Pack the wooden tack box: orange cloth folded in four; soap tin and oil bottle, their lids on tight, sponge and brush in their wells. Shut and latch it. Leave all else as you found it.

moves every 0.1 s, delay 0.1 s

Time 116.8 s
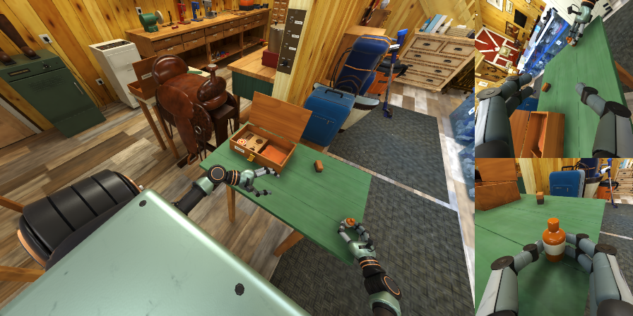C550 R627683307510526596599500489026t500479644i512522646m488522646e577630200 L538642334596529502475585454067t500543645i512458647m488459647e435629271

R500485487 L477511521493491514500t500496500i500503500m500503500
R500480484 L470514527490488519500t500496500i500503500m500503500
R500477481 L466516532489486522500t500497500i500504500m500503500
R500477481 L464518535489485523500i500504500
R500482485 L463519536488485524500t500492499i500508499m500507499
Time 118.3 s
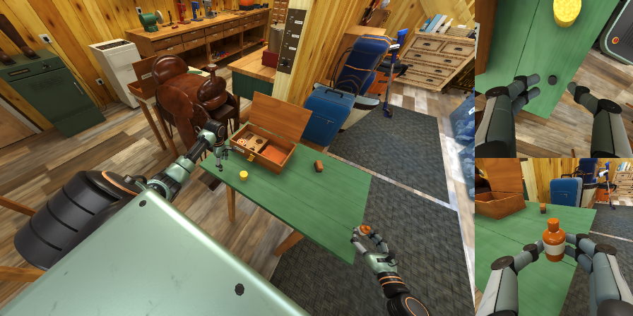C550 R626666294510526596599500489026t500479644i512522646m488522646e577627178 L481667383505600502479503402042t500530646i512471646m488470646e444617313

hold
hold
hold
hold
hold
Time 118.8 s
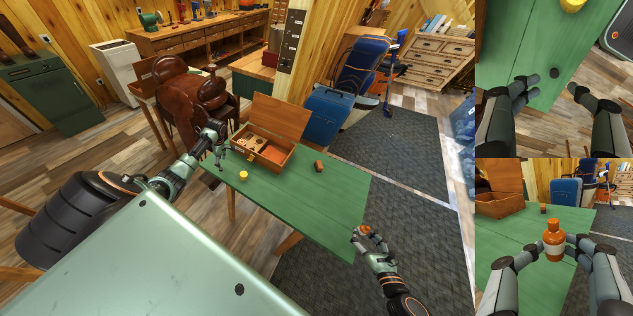C550 R626666294510526596599500489026t500479644i512522646m488522646e577627179 L479669385500600500481500402042t500530646i512471646m488470646e446616314

hold
L501511500
L501522500
L500530500
L500531501
L501527500
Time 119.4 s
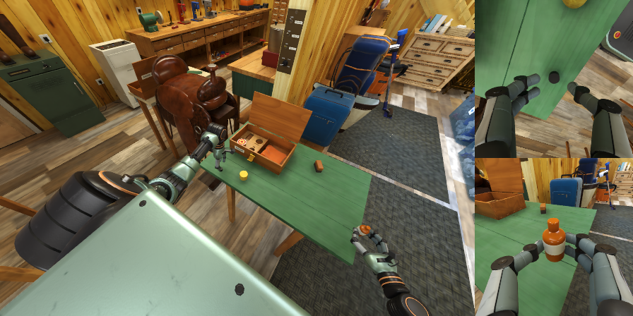C550 R626666294510526596599500489026t500479644i512522646m488522646e577627179 L479675385500600500481500402042t500530646i512471646m488470646e448617313

L501521500
L501512500
hold
L502502500500501500500
hold
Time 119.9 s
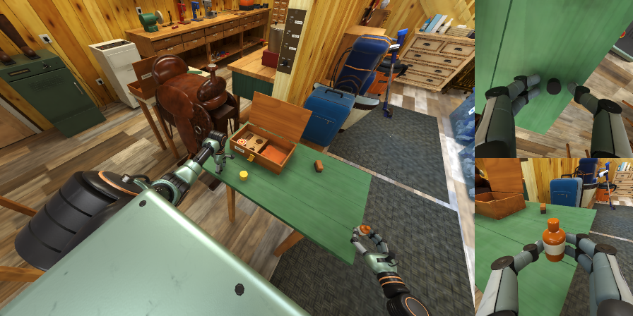C550 R626666294510526596599500489026t500479644i512522646m488522646e577627179 L478685385500600500481500402043t500530646i512471646m488470646e450618312

hold
Lt500496499i500504500m500503500
Lt500488500i500512500m500511500
Rt500523491i500480493m500479492 Lt500488500
Lt500488500i500512500m500511500
L501502501t500495500m500511500
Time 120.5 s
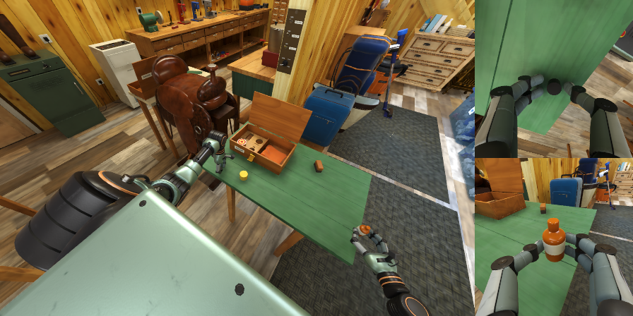C550 R626666294510526596599500489026t500479644i512522646m488522646e577627179 L478685385500600500480500402027t500522646i512479647m488478646e450618312

Lt500495500i500505500m500504500
L501502501t500499500i500502500m500499500
Lt500494498i500502499m500501499
Lt500491496i500504498m500506498
Lt500489495i500507497m500509497
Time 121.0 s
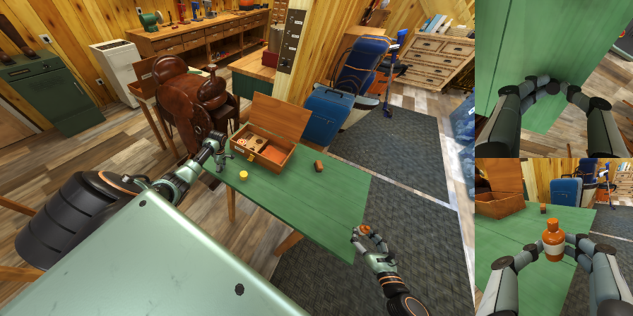C550 R626666294510526596599500489026t500478645i512521646m488522646e577627179 L478685385500600500480500402016t500517646i512486646m488483647e450618313

hold
Lt500491497m500509497
hold
hold
R496501508500498500500 L501492500
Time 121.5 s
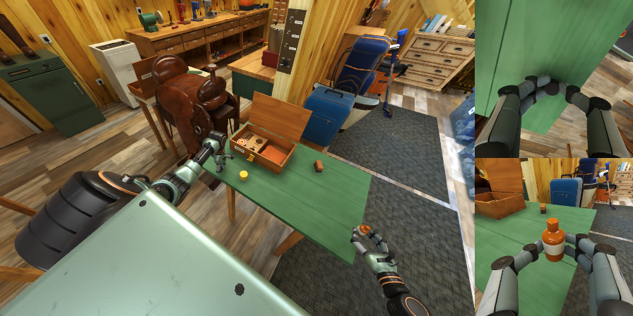C550 R626666294510526596599500489026t500478645i512521646m488522646e577627179 L478685385500600500480500402013t500515645i512486646m488483646e450618312

R489498517500495500500 L501480501
R481495528500492500500 L504468501500498500500t500493497i500505498m500508497
R474492537500490500500 L510462499498496501500t500495498i500504499m500507498
R470491543500488500500 L529469495495488502500t500494498
R469491545500487500500 L547480492492480502500t500492497i500505498m500508497
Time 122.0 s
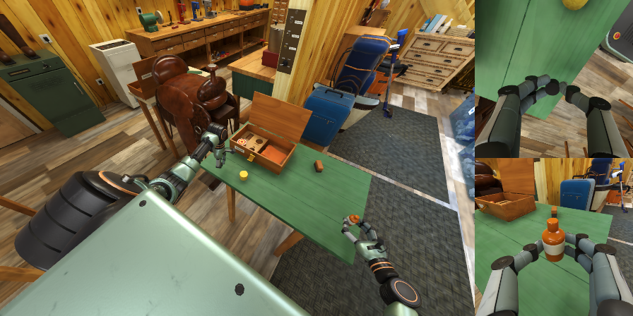C550 R617663306500526597600500500026t500478645i512521646m488522646e574630188 L480672384500600499483499401013t500515645i512487646m488483646e448617314

R469491546500487501500 L557484492491476502500
R468491545499487501500 L557483493492475503500
R466490546499487500500 L556480494493475503500
R467490546500487500500 L553477495494477503500t500491497
R466489547500487500500 L553473496496476503500
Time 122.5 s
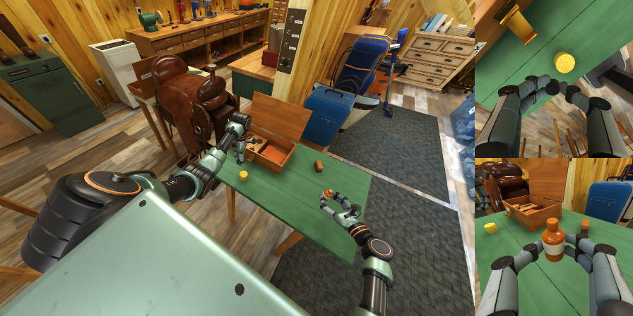C550 R600658328479526594598501522026t500478645i512521646m488522646e568631211 L504662380499599486522486403013t500515645i512487646m488484646e473612319

R466489547500487500500 L553472496497476503500
R467490547500487500500 L551471497498476503500
R467489547500487500500 L551468497499476503500
R469490543500488500500 L549467496501476503500
R472491539500489500500 L549466496503475504500
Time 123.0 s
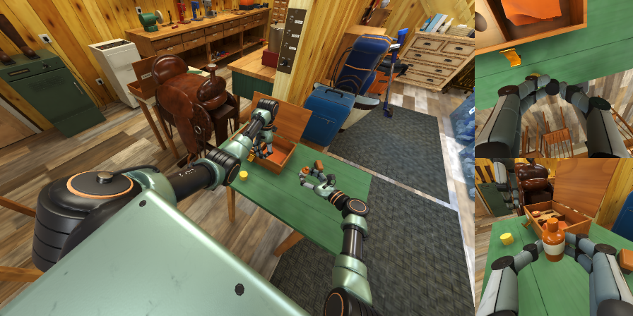C550 R580651353457526586589500545026t500478645i512521646m488522646e568622238 L532646377502598479562483424013t500515645i512487646m488483646e493598323

R479494530500492500500 L548465495506475504500
R487496520500495500500 L547466494508477504500
R495500509499497500500 L540472492511481503500
R500501504 L534479489512485503500
L521496486508491502500
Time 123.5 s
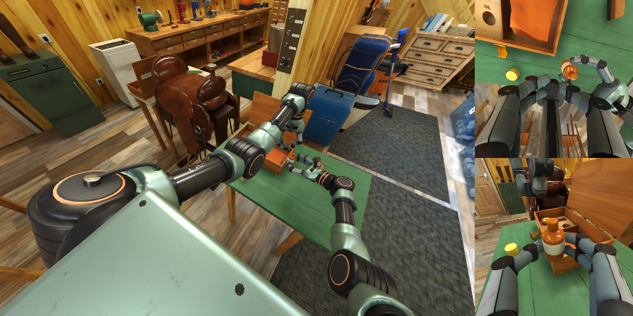C550 R567647369444526578581500558026t500478645i512521646m488522646e571610253 L559626373502600493591496459013t500515645i512487646m488483646e509585319

L510510485
R501502501 L505517486m500509497
L504515489
L504509494
hold
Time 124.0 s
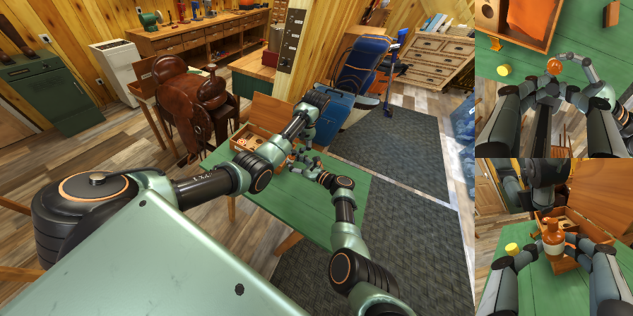C550 R567647369444527578581500558026t500478645i512521646m488522646e572610254 L565628366500600500594500467013t500515645i512487646m488483646e513590311

L502502500
hold
hold
hold
hold
L504503507
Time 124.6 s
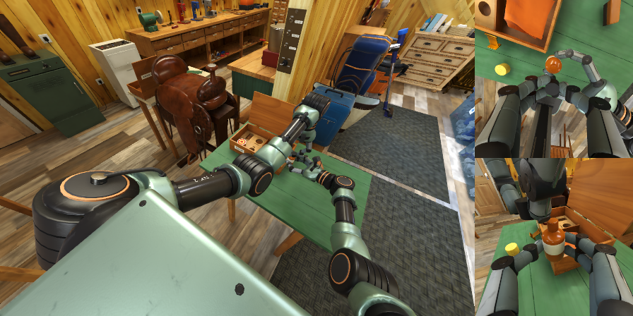C550 R567647369444526578581500558026t500478645i512521646m488522646e572610254 L565629365500600500594500467013t500515645i512487646m488483646e513591310

L507504513
L508505514
L507507512
L505508508
L504508504
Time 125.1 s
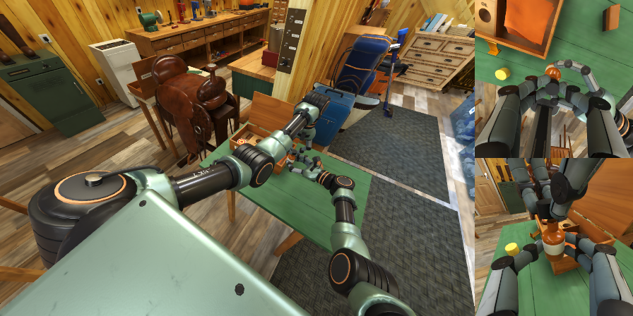C550 R567647369444527578581500558026t500478645i512521646m488522646e572610253 L567631370500600500594500466013t500515645i512487646m488483646e514585315

L503508501
L502507501
hold
hold
hold
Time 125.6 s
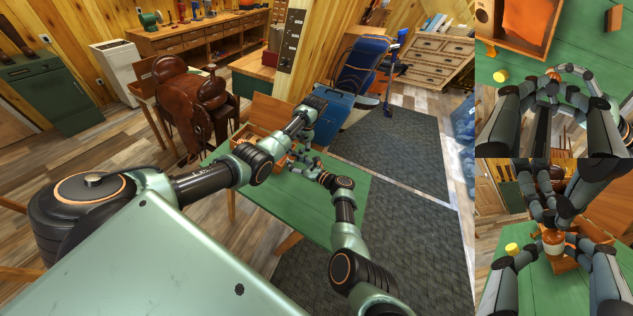C550 R567647369444526578581500558026t500478645i512521646m488522646e572610254 L567634371500600500594500467013t500515645i512487646m488483646e513585315

L503503501500522501500t500494498i500502500m500508498
L503503500500545501500
L502503500500555500500m500508497
L502504500500555500500m500507497
L502503500499555500500
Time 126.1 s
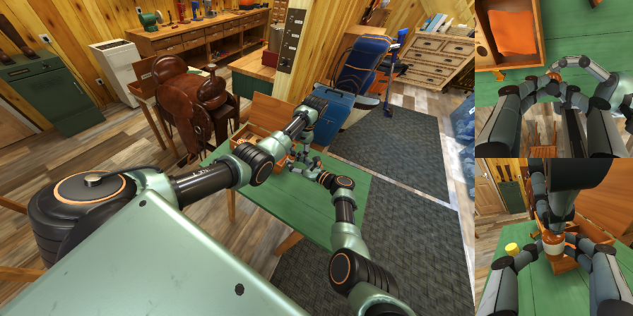C550 R567646369444526578581500558026t500478645i512521646m488522646e571610254 L567634370500600500572500431013t500516645i512486646m488484646e513585315

L501502500499554500500
L501502501500556500500
L501503501500555500500
L501503501500554501500
L501502502500554501500
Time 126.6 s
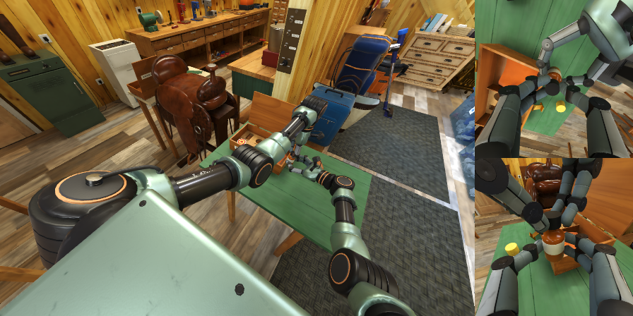C550 R567647369444527578581500558026t500478645i512521646m488521646e571610254 L566634370500600500467500406013t500516645i512487646m488484646e513586314

L501502502500555500500t500492497i500504499m500508498
L501502503500555500500t500491496m500509497
L502503503500554501500t500490496i500505499
L502503503500554501500
L502502502499555500500
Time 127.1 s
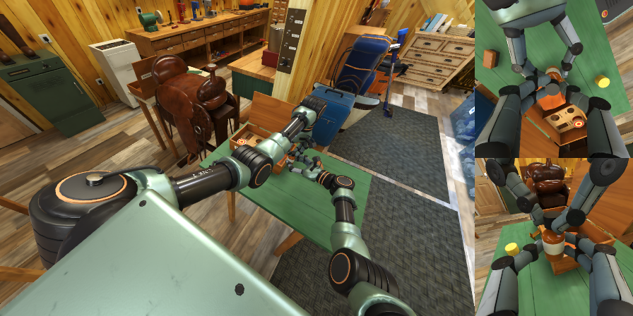C550 R567647369444527578581500558026t500478645i512521646m488522646e572610254 L566635370500600500402500479013t500515645i512487646m488484646e513587314

L502502503499555500500
L503502503500556500500
L503502503500554500500
L503502503500554500500
L504502503500555500500
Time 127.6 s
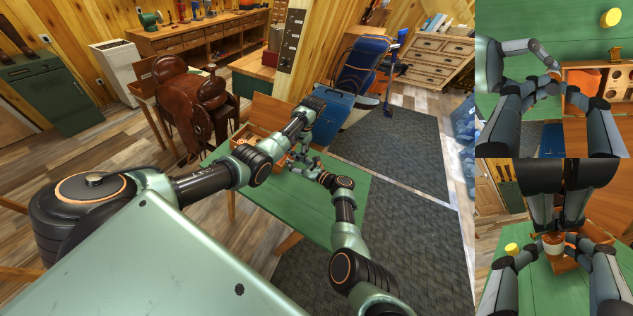C550 R567647369444527578581501558026t500478645i512521646m488522646e572610254 L566635371500600500432500573013t500515645i512487646m488484646e513586315

L504503502500555500500
L504502502500555500500
L504502502500555500500
L504502502501552500500
L504503501501532500500
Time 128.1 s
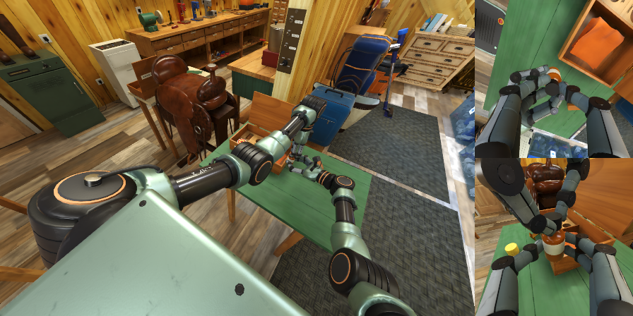C550 R567646369444526578581500558026t500478645i512521646m488522646e572610254 L566635371500600500528500596012t500515645i512487646m488484646e513585315

hold
hold
L503502502500500500500
hold
Lt500493497i500504498m500508497
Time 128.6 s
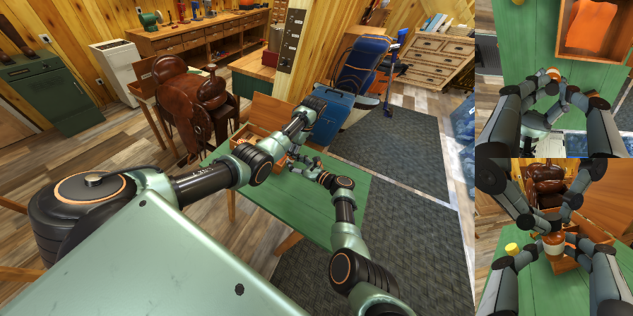C550 R567647369444526578581500558026t500478645i512521646m488522646e572610254 L566635371500600501554500584012t500515645i512487646m488484646e513585315

Lt500498499i500501499m500503499
Lt500501500i500499500m500499500
Lt500502500i500498500m500498500
Lt500503500i500497500m500497500
Lt500505500i500496500m500496500
Lt500507500i500491500m500494500
Li500491500
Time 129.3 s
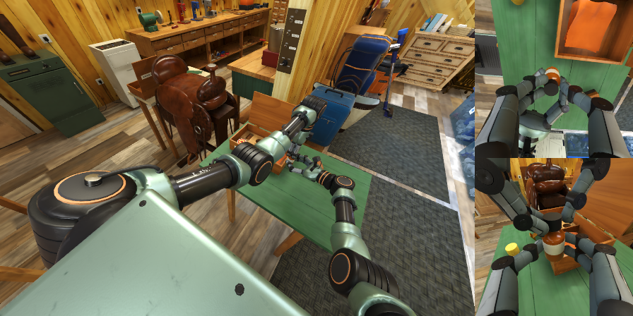C550 R567646369444526578581500558026t500478645i512521646m488522646e572610254 L566635371500600501554499584020t500518645i512483646m488480646e513585315

Li500494500m500499500
Li500499500
L502502501500496500500
L502502501500478500500
L502503500500458500500
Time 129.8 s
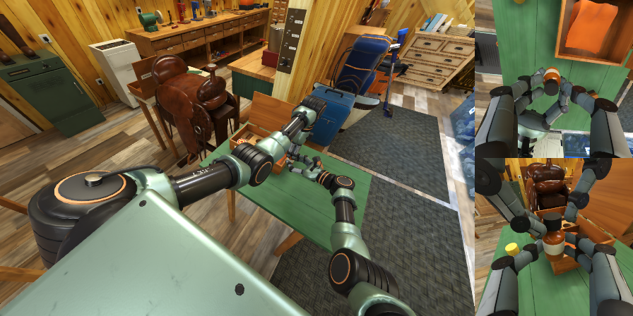C550 R567646369444526578581500558026t500478645i512521646m488522646e571610254 L566635371500600501552499586030t500524645i512476646m488477646e513585315

L502503500500449500500
L502503500500447500500
L502502501500447500500
L502502501500447500500
L502502501499447500500
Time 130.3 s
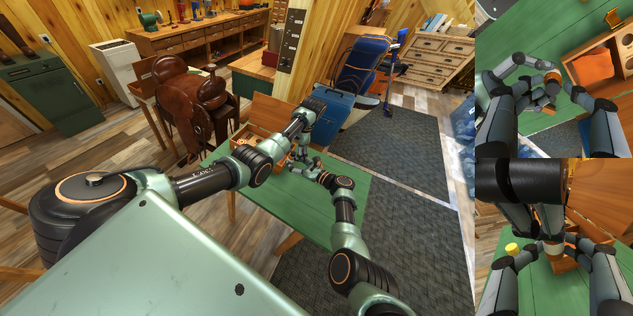C550 R567647369444526578581500558026t500478645i512521646m488522646e572610254 L566636371500600501464499593030t500524645i512477646m488477646e513586315

L503502501499447500500
L503501501500447501500
L503501501500446500500
L503501501500446500500
L502502501500447500500
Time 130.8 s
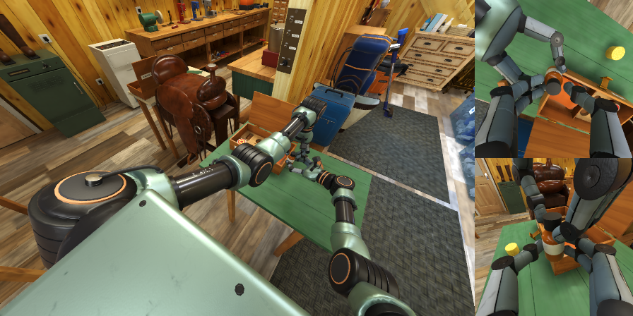C550 R567647369444526578581500558026t500478645i512521646m488522646e571610254 L566636371500600500401500511030t500524645i512477646m488477646e513586315

L503501501500447500500
L503502500500447500500
L503501501500446500500
L503502501500447500500
L503502502500448501500
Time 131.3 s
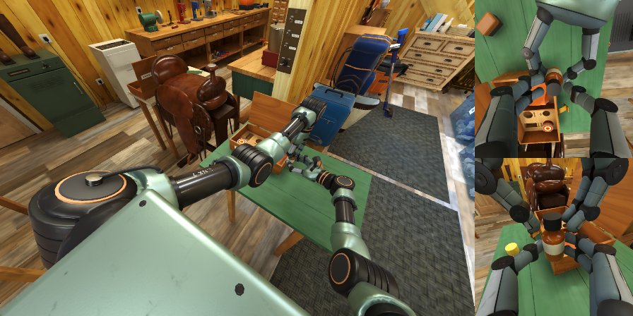C550 R567647369444526578581500558026t500478645i512521646m488522646e572610254 L566636370500600500437500422030t500524645i512477646m488477646e513586315

L503502501500447501500
L503501501500446500500
L503502501500446500500
L502502502501447500500
L503501502501446500500
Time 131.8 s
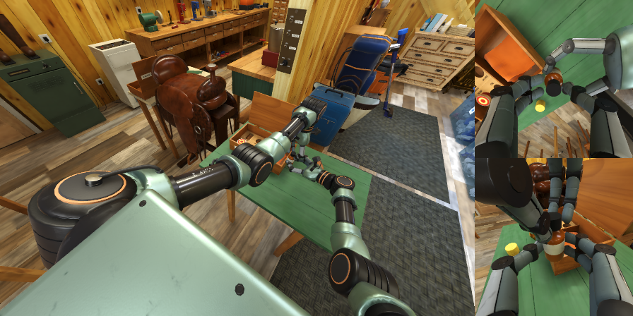C550 R567647369444526578581500558026t500478645i512521646m488522646e572610254 L566636370500600500531500405030t500524645i512477646m488477646e513586315

L503502501500446500500
L503501502500448500500
L503501502500447500500
L503501502500447500500
L502502502500447500500
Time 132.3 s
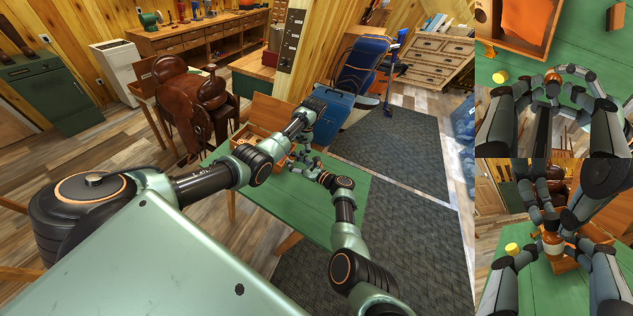C550 R567647369444526578581500558026t500478645i512521646m488522646e571610254 L567636371500600500597500475030t500524645i512477646m488477646e513586315

L502502502500451500500
L502502502500468500500
hold
hold
hold
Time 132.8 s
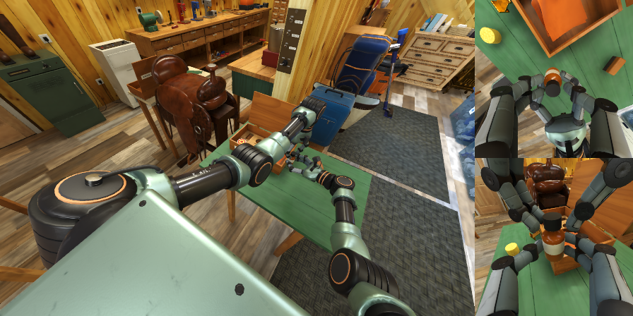C550 R567647369444526578581500558026t500478645i512521646m488522646e572610254 L566636371500600500595500532030t500524645i512477646m488477646e513586315

hold
hold
L504502502
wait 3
Rt500530486i500475489m500475490 L503502500t500492500i500507500m500507500
Rt500531485m500474489 Lt500489500i500511500m500511500
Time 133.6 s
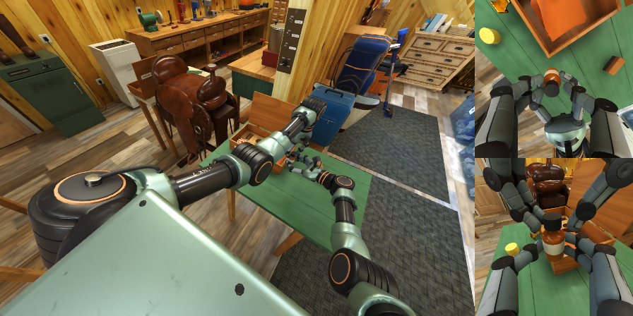C550 R567647369444526578581500558026t500478645i512521646m488522646e572610254 L567636371500600500595500532029t500524645i512477646m488477646e513585315

Rt500532484i500473488m500473488 Lt500495500i500505500m500505500
Lt500493497i500506498m500506498
Lt500484492i500511495m500513494
L503501501500503501500t500478488i500517493m500519492
L503501501500521501500t500480490i500514494m500517493
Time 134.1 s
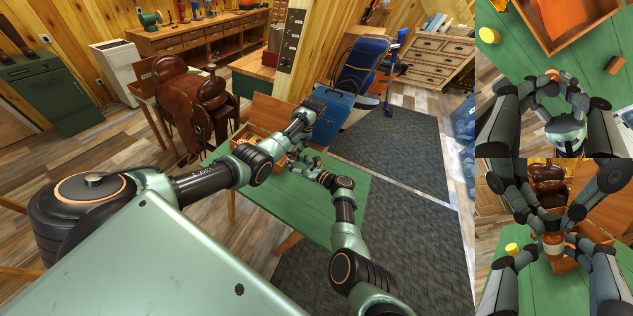C550 R567646369444526578581500558026t500478645i512521646m488521646e572610254 L567636371500600500595500531013t500515644i512486645m488484646e513586315

L503501501500541500500t500479490i500515494m500518493
L503501501500551500500t500480490m500518493
L502501501500551500500
L502501501500551500500
L502501501499551500500
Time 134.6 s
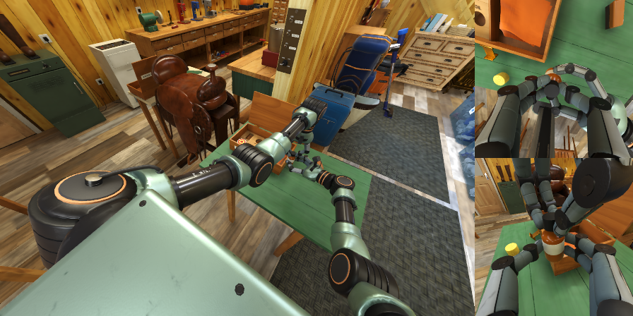C550 R567646369444526578581500558026t500478645i512521645m488521645e571610254 L567636370500600500589500454011t500514644i512487645m488484646e513586315

L503501501499552500500
L503501502500552500500
L502501502500552500500
L502501501500553500500t500479489i500516493m500520491
L502501502500553500500t500475487i500518492m500522490
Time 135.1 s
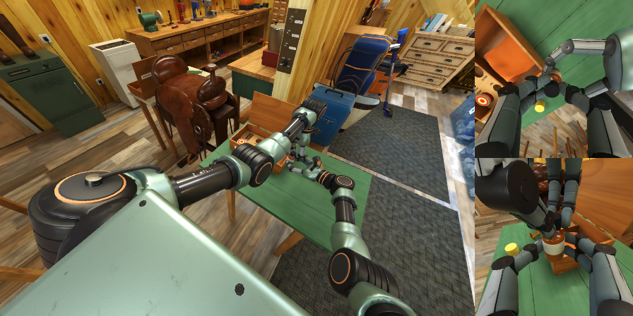C550 R567646369444527578581500558026t500478645i512521646m488521645e571610254 L567636370500600500512500401011t500514644i512487645m488484646e513586315

L502501502500553500500t500473484i500520490m500525488
L502501502500551500500t500471483i500521490m500526488
L503501502500552500500
L503501502500552500500
L503501502500551500500
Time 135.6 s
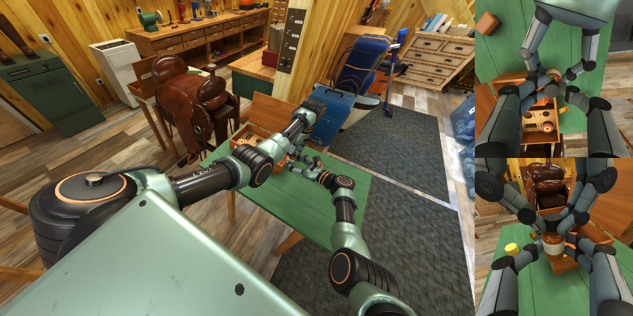C550 R567646369444527578581500558026t500478645i512521646m488521645e572610254 L566636370500600500424500435010t500514644i512488645m488485645e513586314

L503501503500552500500
L503501503500552500500
L503501502500552500500
L503501502500551500500
L503501502500551500500
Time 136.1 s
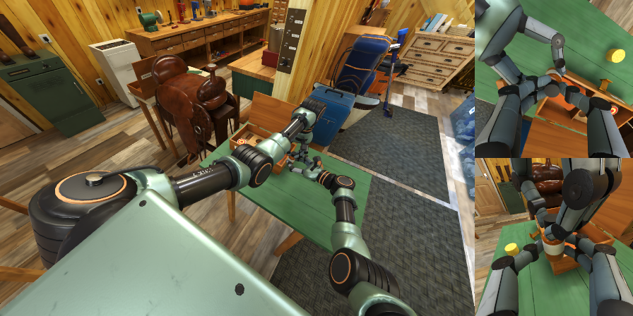C550 R567646369444527578581501558026t500478645i512521646m488521645e572610254 L566637370500600500404500527010t500514644i512488645m488485645e513586315

L503501502500552500500
L504501502500552500500
L504501502500552501500
L504501502500553501500
L504501502500549500500
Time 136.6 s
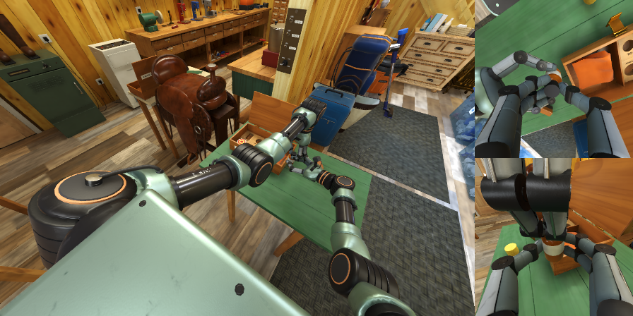C550 R567646369444526579582501558025t500478645i512520645m488521645e572610254 L566637371499600500467500594009t500513643i512489644m488484646e513586315

L504501502500532500500t500473484i500517491m500528485
Rt500533483i500475490m500475491
hold
hold
Lt500486493i500510496m500515494
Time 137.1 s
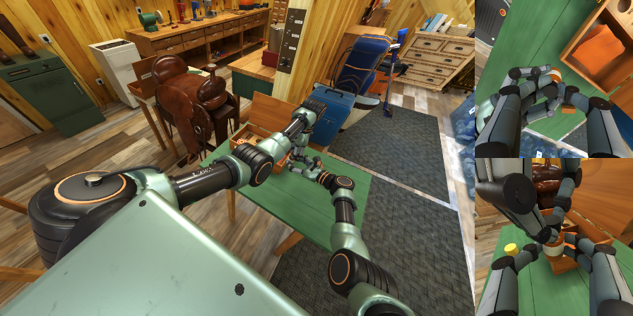C550 R567647369444526579582501557025t500478645i512519645m488520645e571610253 L566637371499600500504500600009t500513643i512489644m488484646e513586315

Lt500501500i500501500m500500501
Lt500501500i500499500m500499500
Lt500502500i500498500m500497500
Lt500503500i500498499m500496499
Lt500506500i500494500m500495499
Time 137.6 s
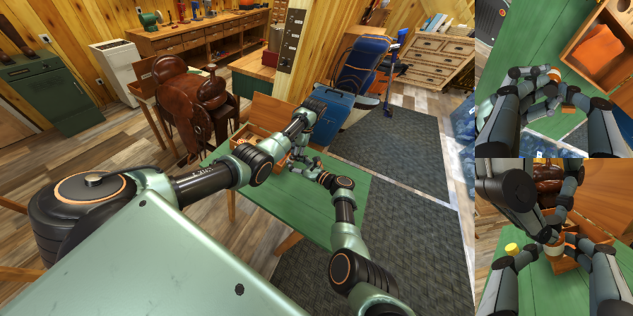C550 R567647369444526578581501558025t500478645i512520645m488521645e571610254 L566636371499600500504500600015t500515644i512485645m488481647e513585315

Lt500507501i500492501m500496500
Li500491501m500497500
Lt500504501i500494501m500499500
Li500498501
Lt500502501m500501500
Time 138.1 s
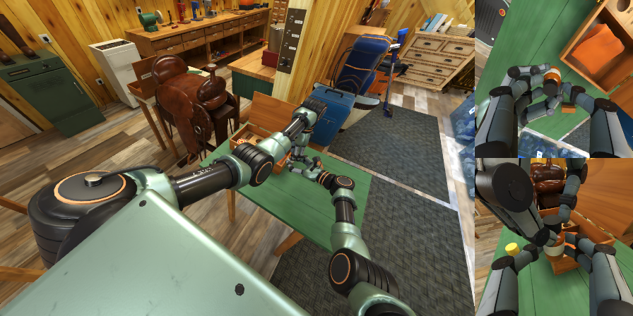C550 R567647369444526578581500558025t500478645i512520645m488521645e572610254 L567636371499600500504500600030t500523645i512476647m488477646e513585315

hold
Li500501500
hold
hold
L503502499500491500500
L503502498500484500500
L503501499500488500500
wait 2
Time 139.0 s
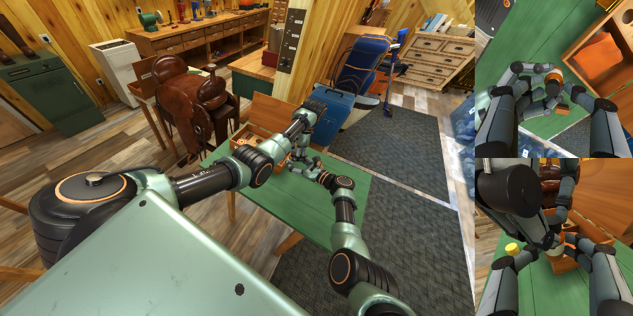C550 R567646369444526578581500558025t500478645i512520645m488521645e572610254 L567636370499600500489499599030t500524645i512477647m488477646e513586314

hold
Lt500492500i500508500m500508500
Lt500497499i500503499m500502499
Lt500486495i500511497m500511497
Lt500495500i500505500m500504500
L502502501t500501501i500503501
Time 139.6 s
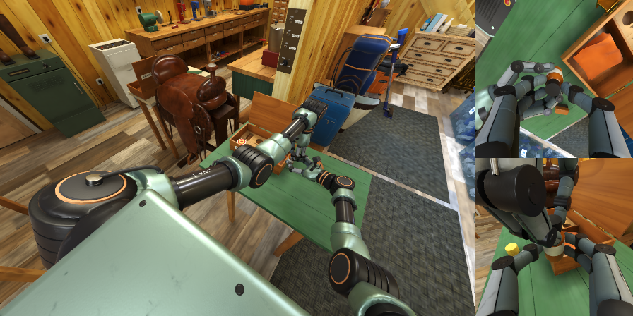C550 R567647369444526578581500558025t500478645i512520645m488521645e572610254 L567636370499600500488500599021t500520645i512481646m488481646e513586314

Lt500498500i500502500m500501500
Lt500483492i500512495m500511495
Lt500471484i500521490m500520490
L503502501500512500500t500470482i500522489m500522489
L503502501500533500500t500470482i500523489m500524489
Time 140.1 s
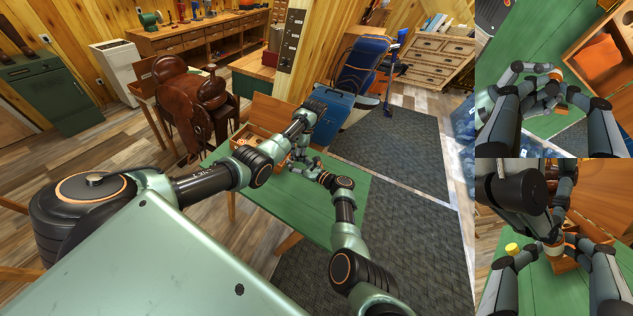C550 R567646369443526578581500559025t500478645i512520645m488521646e571610254 L567636370499600501488499599012t500515644i512486645m488486645e513587314

L503502501500536500500t500471483
R502502501500500501500 L503501501500519500500
Li500524489m500521490
Rt500534482i500477490
L502502501
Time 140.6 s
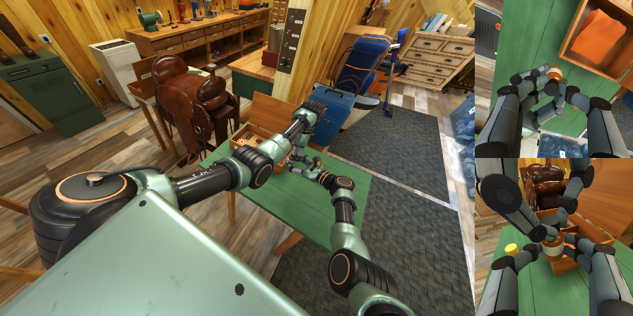C550 R567646369444526579582500558025t500477645i512519645m488520645e571610253 L567636370500600501527499596009t500513643i512486645m488488645e513587314

hold
hold
L502501501500512501500
L503502501500520501500
L503502501500515500500
Lt500472484i500526487
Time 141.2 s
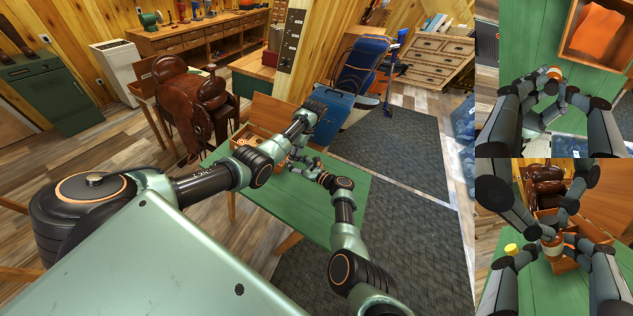C550 R567647369444526579582500558025t500477646i512518644m488519645e571610253 L567637370499600501542500591010t500513643i512485646m488488645e513587314

hold
Ri500479492m500477492
Rt500528487i500484494m500482494
Rt500510497i500494499m500494499
Rt500499500i500501500m500501500
Rt500498500i500502500m500502500
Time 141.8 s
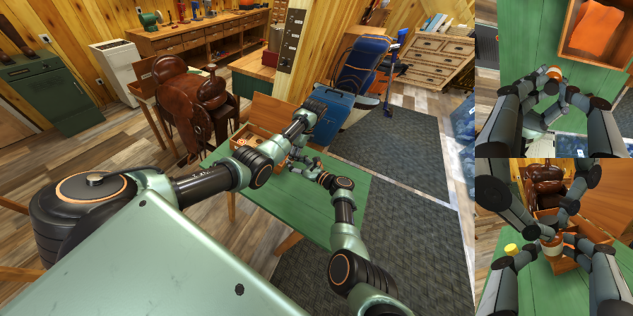C550 R567647369444526579582500557027t500475646i512519644m488520645e571610253 L567637370500600501544499590009t500513643i512485646m488488645e513587314

Rt500498499i500503500m500503500
Rt500497499i500504500m500503500
Rt500494499i500509501m500509501
Ri500509502m500510502
Rt500497500
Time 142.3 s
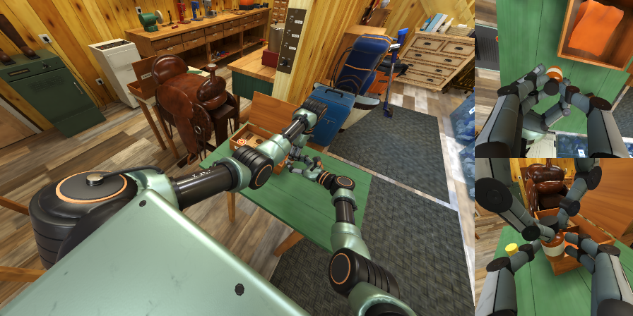C550 R567646369443526578581501558040t500470645i512526645m488527645e572610254 L567637370500600501545499589009t500513643i512485646m488488645e513587314

Ri500503501m500502501
R502502500
R507500494
R513498486
R518495477
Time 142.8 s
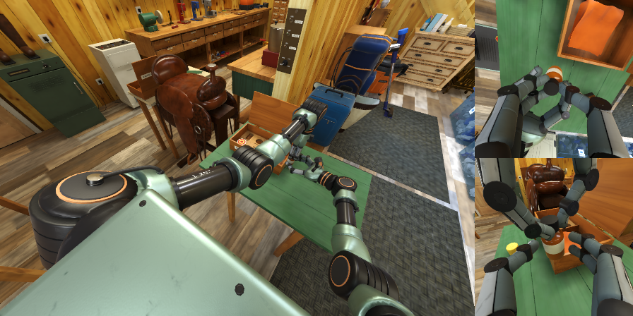C550 R569646367443526578581501558046t500468645i512530646m488531647e572611252 L567637370500600501545499589009t500513643i512485646m488488645e513587314

R522492471
R524491469
R525492469
R520494475
R514496483
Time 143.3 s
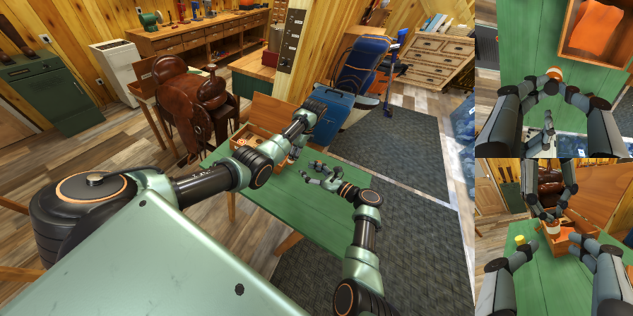C550 R580641351444526578581501558046t500468645i512530646m488531647e573620239 L567637370500600501545499589009t500513643i512485646m488488645e513587314

R508499492
hold
hold
hold
hold
B501502497
